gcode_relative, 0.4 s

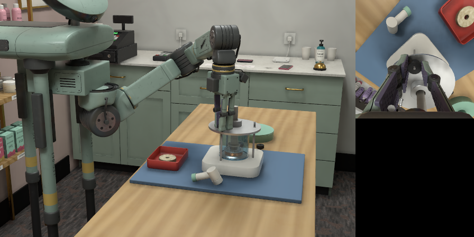R 652 -92 165, 0 1 -100, -74 68 1, 23. Base. Camera 879 -1408 564, -25 93 -28, 96 26 0

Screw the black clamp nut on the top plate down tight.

G91 G1 X0.3 Y-0.1 Z-0.1 A-0.4 B0.4 C-46.6 S14.5
